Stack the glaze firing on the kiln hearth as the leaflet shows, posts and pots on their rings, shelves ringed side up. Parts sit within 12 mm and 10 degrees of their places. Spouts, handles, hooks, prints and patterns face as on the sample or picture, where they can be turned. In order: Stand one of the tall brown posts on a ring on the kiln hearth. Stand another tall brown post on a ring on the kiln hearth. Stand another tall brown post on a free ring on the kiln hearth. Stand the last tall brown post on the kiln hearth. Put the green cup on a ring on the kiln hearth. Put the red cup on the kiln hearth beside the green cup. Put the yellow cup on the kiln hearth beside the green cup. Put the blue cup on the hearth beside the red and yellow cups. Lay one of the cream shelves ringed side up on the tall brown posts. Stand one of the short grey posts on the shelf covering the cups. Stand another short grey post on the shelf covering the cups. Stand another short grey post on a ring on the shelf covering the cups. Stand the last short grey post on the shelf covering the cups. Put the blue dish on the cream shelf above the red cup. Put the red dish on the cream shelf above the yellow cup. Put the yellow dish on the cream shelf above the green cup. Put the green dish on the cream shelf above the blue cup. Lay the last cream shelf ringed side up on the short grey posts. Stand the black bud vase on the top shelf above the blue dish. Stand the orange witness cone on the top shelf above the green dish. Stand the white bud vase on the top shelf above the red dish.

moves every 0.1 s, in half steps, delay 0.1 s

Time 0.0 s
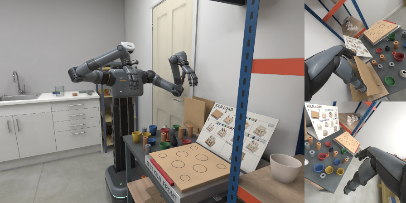C512 R468533535500600500546500411096t517487622i529606624m506607625r482607621e372517543 L561535567500600501455499589096t517513622i529394623m506393625r482393621e555559642

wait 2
Lr501511502
Lr504542495
Lr505563468
Lr504553450
Lr501525456
hold
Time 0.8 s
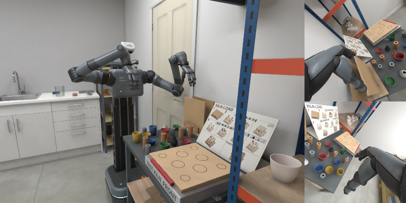C512 R468533535500600500546500411096t517487622i529606624m506607625r482607621e372517543 L561535567500600501455499589096t517513622i529394623m506393625r487459584e555559642

Lr500501493
Lr500500495
Lr500499496
Rr501490501
Rr504458495
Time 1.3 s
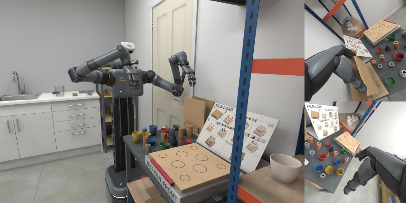C512 R468533535500600500546500411096t517487622i529606624m506607625r482607621e372517543 L561535567500600501455499589096t517513622i529394623m506393625r487460568e555559642

Rr505437468
Rr504448448
Rr501475453
hold
Rr500500492
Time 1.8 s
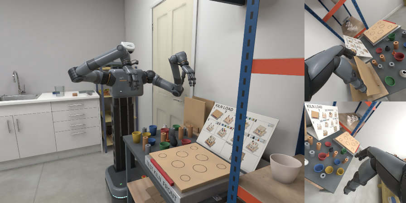C512 R468533535500600500546500411096t517487622i529606624m506607625r487540571e372517543 L561535567500600501455499589096t517513622i529394623m506393625r487460567e555559642

hold
L496498497500502500500
L483490484499508498500e504488494
L462480463498520496500e508472485
L437470443497530495500e511456477
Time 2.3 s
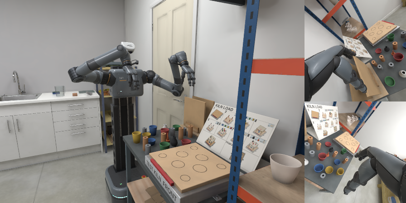C512 R468533535500600500546500411096t517487622i529606624m506607625r487540567e373517543 L559534565501600501459500591096t517513622i529394623m506393625r487460567e556555640

L414464431495540494500e512440474
L397462428495546494500e511426472
L391464435498546496500e510416475
L392470445502544499500e508408479
L400478457501538502500e504408485
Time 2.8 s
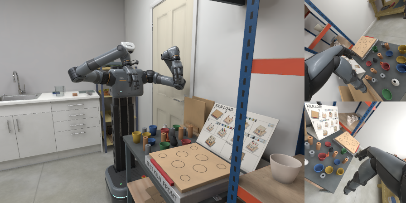C512 R468533535500600500546500411096t517487622i529606624m506607625r487540567e372516543 L533524547506600498497502600096t517513622i529394623m506393625r487460567e558534633

Re500500500 L414484468502530504500e500418496
L432486479502524508500e499424503
L451488486502518508500e498440505
L469490491501510506500e498452510
L482494495501506506500e498472505
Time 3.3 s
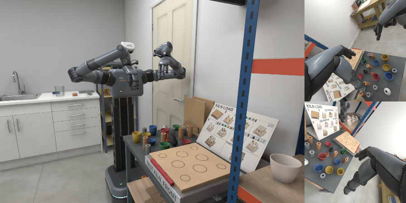C512 R468533535500600500546500411096t517487622i529606624m506607625r487540567e372516543 L514521540502600500521499598096t517513622i529394623m506393625r487460567e558515632

Le500490504
hold
hold
hold
R498496501 L498496501
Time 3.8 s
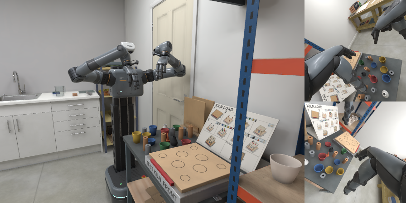C512 R468533535500600500546500411096t517487622i529606624m506607625r487540567e373516543 L512520539500600500523500597096t517513622i529394623m506393625r487460567e558514633

R500488500e500488500 L498488501e500488500
R500476500e500476500 L500476500e501476502
R501466502e500466500 L500466500e501466502
R499458503e500462500 L501458502e500462500
R498452501e502458499 L501452502e499458498
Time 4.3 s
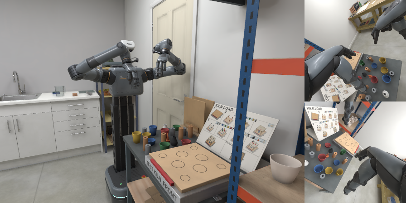C512 R468527535500600500546500411096t517487622i529606624m506607625r487540567e373509543 L512514539500600500523500597096t517513622i529394623m506393625r487460567e558507633

R500452500e502456499 L500450500e499456498
R500454500e502454499 L499452498e499456498
R500456500e500456500 L500456500e500456500
R500458500e498458501 L498460501e501458502
R500462500e498462501 L498462501e501462502
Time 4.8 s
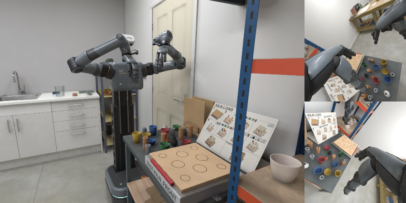C512 R468514535500600500546500411096t517487622i529606624m506607625r487540567e373497543 L512501539500600500523500597096t517513622i529394623m506393625r487460567e557494632

R498464501e500464500 L500464500e501464502
R500462500e500462500 L500462500e501462502
R500460500e500460500 L500460500e500462500
R500462500e500462500 L500462500e501462502
R500462500e500462500 L500462500e501462502
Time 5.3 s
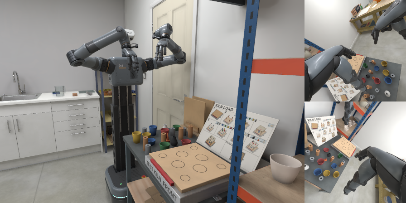C512 R468503535500600500546500411096t517487622i529606624m506607625r487540567e373487543 L512490539500600500523500597096t517513622i529394623m506393625r487460567e557483632

R501462502e500462500 L500462500e501464502
R499464503e500464500 L500464500e501466502
R498464501e500464500 L500464500e501464502
R500462500e500462500 L500462500e501462502
R500462500e500462500 L498462501e501464502
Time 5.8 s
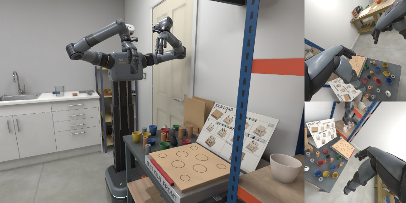C512 R468493535500600500546500411096t517487622i529606624m506607625r487540567e373476543 L512480539500600500523500597096t517513622i529394623m506393625r487460567e557473632

R500466500e500464500 L499466503e501466502
R500474500e497468499 L501474502e502470504
R500484500e497478499 L502484499e502478504
hold
hold
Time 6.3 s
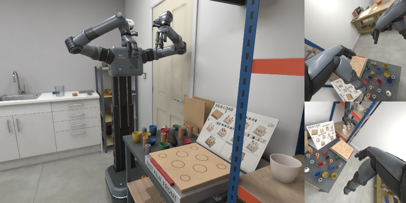C512 R468486535500600500546500411096t517487622i529606624m506607625r487540567e372469543 L512473539500600500523500597096t517513622i529394623m506393625r487460567e558466633

hold
R500498500
hold
B500500499
B501500494
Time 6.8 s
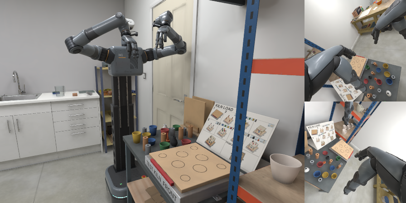C512 R468486535500600500546500411096t517487622i529606624m506607625r487540567e372469543 L512473539500600500523500597096t517513622i529394623m506393625r487460567e558466633

B502500486
B503500477
L496500497 B504500469
R494500496 L494500496 B506500461
R495500498 B507500455
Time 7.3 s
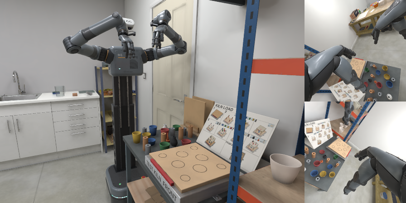C512 R459486531500600500539500408096t517487622i529606624m506607625r487540567e363469547 L504473532500600500530500595096t517513622i529394623m506393625r487460567e556466619

B507500449
B508500443
L498498501 B509499437
B510499432
R496500500 B510499428
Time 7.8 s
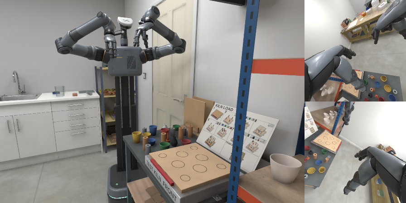C512 R433486524500600500518500402096t517487622i529606624m506607625r487540567e342469562 L477473516500600500550500587096t517513622i529394623m506393625r487460567e546466588

B511499425
B511499421
B511499419
B512499418
R499498503 B512499418
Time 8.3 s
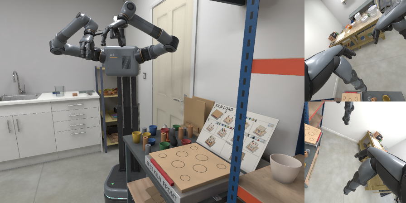C512 R396486524500600500488500401096t517487622i529606624m506607625r487540567e319469588 L435473503500600500573500568096t517513622i529394623m506393625r487460567e522466552

B512499419
L498500501 B511499420
B511499422
B511499425
L502498504 B510499429
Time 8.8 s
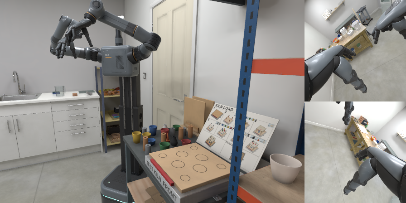C512 R359486536500600500459500409096t517487622i529606624m506607625r487540567e306469619 L390473504500600500591500542096t517513622i529394623m506393625r487460567e488466524

B509499433
B509499438
B509499444
R502500499 B507499451
L504500498 B506499457
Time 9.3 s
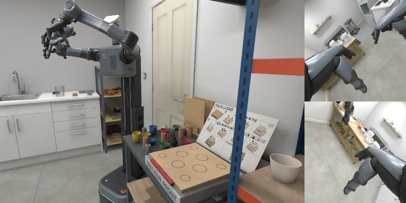C512 R334486553500600500438500422096t517487622i529606624m506607625r487540567e302469645 L356473514500600500598500519096t517513622i529394623m506393625r487460567e458466510

R504498500 B505499464
R504498500 B504499471
B503499479
R504498498 B502499487
L504500498
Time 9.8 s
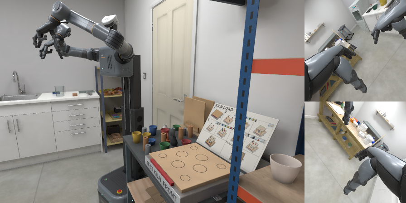C512 R323486563500600500429500429096t517487622i529606624m506607625r487540567e303469656 L341473522500600500600500508096t517513622i529394623m506393625r487460567e444466506

B504499502
R504500498 B513500507
B523500515
L491504491 B532500523
B541501530
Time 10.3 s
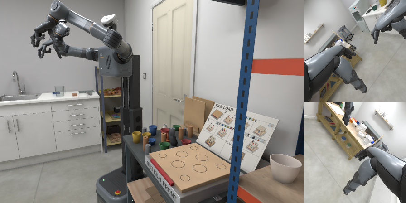C512 R321485557500600499430499428096t517487622i529606624m506607625r487540567e296469646 L340472517500600500600500509096t517513622i529394623m506393625r487460567e441466500

L494506487 B548501534
B553502537
B556502538
L504498500 B559503540
B560503539
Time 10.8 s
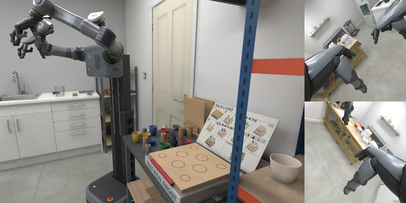C512 R310486522500600500439500420096t517487622i529606624m506607625r487540567e275469607 L334473484500600500598500521096t517513622i529394623m506393625r487460567e438466481

R501500497 B559503537
B556503534
B551503531
B545502527
B538502520
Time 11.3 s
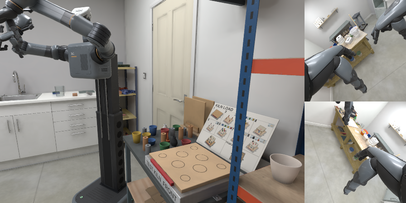C512 R305487483501600500451501413096t517487622i529606623m506607625r487540567e260469565 L334473449501600501594499534096t517513622i529394623m506393625r487460567e437466462

B530502516
R501496511 L500496509 B521501511
L500496509 B511501503
B505501501
L503496510498500501500 B508501504
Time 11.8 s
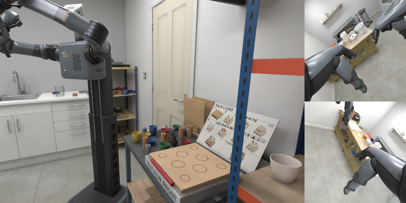C512 R304486469500600500455500411096t517487622i529606623m506607625r487540567e255469551 L334473435500600501592499539096t517513622i529394623m506393625r487460567e437466454

B518501511
B529502517
L497508479 B537502520
B545502522
B551502524
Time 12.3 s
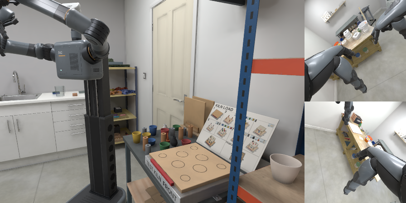C512 R305486453500600500461500408096t517487622i529606623m506607625r487540567e250469527 L337472422500600500589500545096t517513622i529394623m506393625r487460567e438466444

B555502528
R502498504 B558502531
L504496505 B559502532
B559502532
B557502531
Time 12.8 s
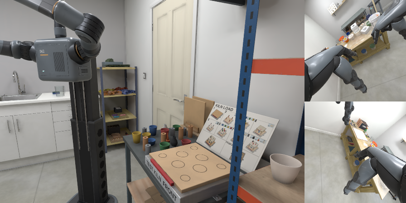C512 R307486415500600500473500404096t517487622i529606623m506607625r487540567e244469481 L343472388500600500583500555096t517513622i529394623m506393625r487460567e441466422

B553502529
B548502525
B542501521
R502496513 B534501516
R499496512 L499496512 B525501511
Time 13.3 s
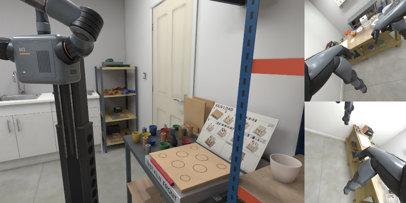C512 R314486381500600500483500401096t517487622i529606623m506607625r487540567e243469443 L353473358500600500577500564096t517513622i529394623m506393625r487460567e446466406

B515500506
B506500500
L498496510 B501500503
B502500512
B505500523
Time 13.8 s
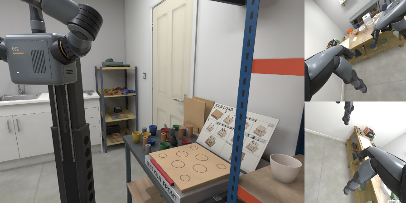C512 R315486376500600500485500401096t517487622i529606623m506607625r487540567e243469437 L354473353500600500576500565096t517513622i529394623m506393625r487460567e446466403

R506502495 L506502495 B507501531
B509501536
B511501541
L504500498 B513501547
R500498504 B515501552
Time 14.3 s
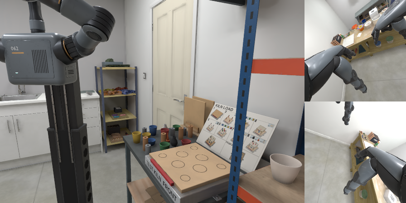C512 R332486365500600500499500400096t517487622i529606623m506607625r487540567e253469415 L374473349500600500566500575096t517513622i529394623m506393625r487460567e459466412

B516501557
B517501562
B518501568
L505502497 B519502572
R504500498 B520502575
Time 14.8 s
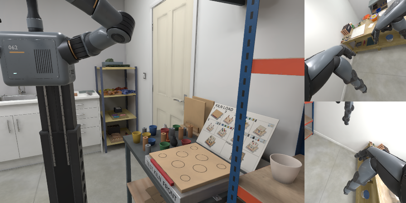C512 R364486354500600500523500403096t517487622i529606623m506607625r487540567e277469381 L408473348500600500545500589096t517513622i529394623m506393625r487460567e477466430

B520502577
R502498504 B521502577
R500498504 B521502579
B521502579
L501500502 B521502579
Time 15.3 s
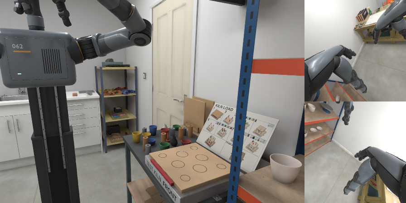C512 R407486350500600500552500414096t517487622i529606623m506607625r487540567e316469349 L451473358500600500516500599096t517513622i529394623m506393625r487460567e491467457

B521502578
B520502576
B519502573
B518502569
L496498502 B517502565
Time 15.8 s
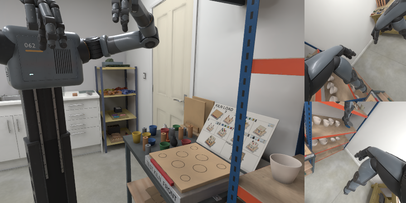C512 R447486359500600500575500433096t517487622i529606623m506607625r487540567e360469332 L487473379500600500486500599096t517513622i529394623m506393625r487460567e496467486

B515502560
B514502554
B513502548
B511502542
R497500499 L497498499 B509502535
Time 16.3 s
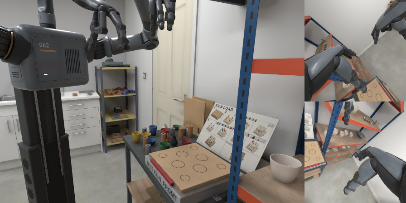C512 R474486373500600500587500451096t517487622i529606623m506607625r487540567e393469327 L509473402500600500465500594096t517513622i529394623m506393625r487460567e494467506

B507502528
R495498498 L495498498 B505502520
B503502513
L496500495 B501502507
R496500497
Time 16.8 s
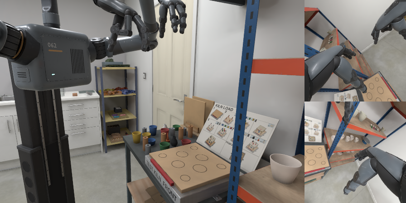C512 R483486379500600500591500458096t517487622i529606623m506607625r487540567e403469327 L515473411500600500458500591096t517513622i529394623m506393625r487460567e493467512

hold
L498498501
hold
hold
hold
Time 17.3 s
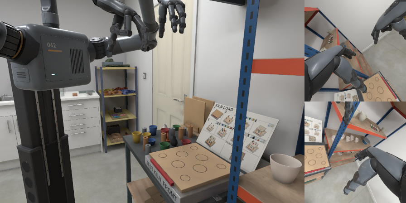C512 R483486379500600500591500458096t517487622i529606623m506607625r487540567e403469327 L515473411500600500458500591096t517513622i529394623m506393625r487460567e493466512

hold
hold
hold
Le504510494 B500500500
Le509530482
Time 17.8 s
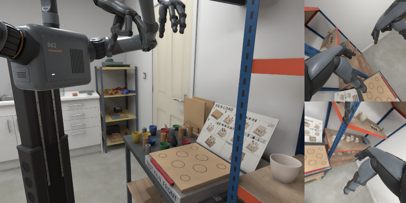C512 R483486380500600500591500459096t517487622i529606623m506607625r487540567e403469327 L515473411500600500457500591096t517513622i529394623m506393625r487460567e493467512

Le512548474
Le512554465
Le510552462
Le504536471
hold
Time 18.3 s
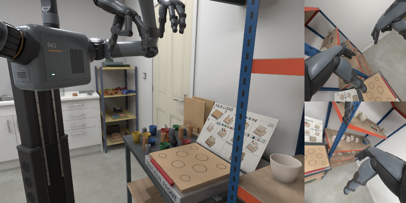C512 R483486380500600500591500459096t517487622i529606623m506607625r487540567e403469327 L515473411500600500457500591096t517513622i529394623m506393625r487460567e495480504

R497500499
R498500501
hold
R500500504t500502501i500499501m500498500
R498510532513496500500t500507502i499493501m500493500
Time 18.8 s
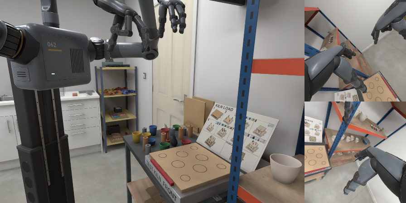C512 R483486380500600500591500459096t517487622i529606624m506607625r487540567e403469327 L515473411500600500458500591096t517513622i529394623m506393625r487460567e495480504

R493524570530490499500t500511502i499489501m500488500
R487530597541488498500t500510501i499486501m500488500
R478528612551488500500t500512500i499488500m500488500
R468520618557488504500t500510500i499489500m500488500
R459510617562490508500t500510500i499490500m500488500
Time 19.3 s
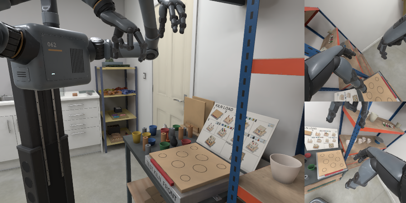C512 R480492404499594535595512470071t517502624i527589625m506591625r487540567e407481328 L515473411500600500458500591096t517513622i529394623m506393625r487460567e495480504

R453496615565492511500t500505500i500495500m500495500e516574515
R447484612567492515500t500504500i500496500m500495500e512576516
R440468602569494520500t500503500e507574519
R437452595574496525500t500503500
R434436580576496530500t500503500
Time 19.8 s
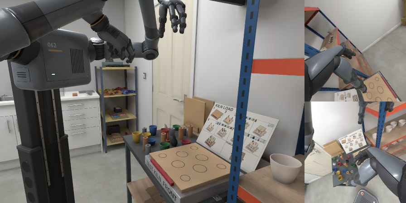C512 R465487436485554583592537492054t517510624i527581625m506581625r487540567e410500333 L515473411500600500458500591096t517513622i529394623m506393625r487460567e496480504

R436424566577496536500t500504500i500497500m500497500r500500499
R443414547576496539500t499500500i500499500m500499500
R452408530575496542500t500501500m500501500
R460404510574496542500i500501500m500501500
R468404493573494545500m500501500r500500501
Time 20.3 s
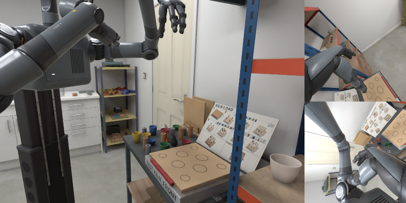C512 R450461451476479595574559531050t517513624i526579625m506580625r487540566e409520342 L515473411500600500458500591096t517513622i529394623m506393625r487460567e495480504

R483406475572494548500
R495410458572494548500
R506420444570494549500 L500500500
R518428431570494549500
R531440421571494550500
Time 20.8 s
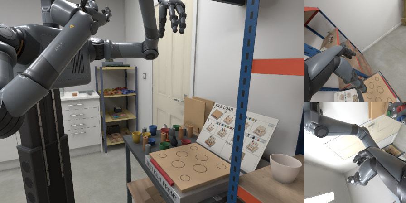C512 R448435439496418558545550574050t517513624i527580625m506580625r487540567e405533352 L515473411500600500458500591096t517513622i529394623m506393625r487460567e495480504

R540452412569494551500
R547468404568494549500
R554482401568494549500
R563502399566494550500
R565520400563496548500
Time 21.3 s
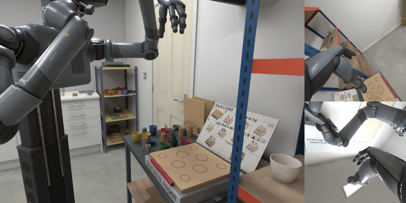C512 R462425411538408498525508597050t517513624i527580625m506580625r487540567e396534349 L515473411500600500458500591096t517513622i529394623m506393625r487460567e495480504

R565538405560498547500
R565550409557500546500
R564562416555502545500
R565574422553502546500
R559584429550502545500e469482477
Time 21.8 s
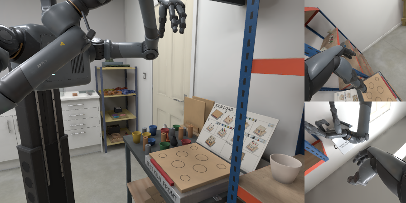C512 R481439383572446456529465589050t517513624i527580625m506580625r487540567e386530341 L515473411500600500458500591096t517513622i529394623m506393625r487460567e495480504

R555592434548502546500e471484481
R547600440546502545500
R540608450544504545500
R536612459542504546500
R528616466541502545500
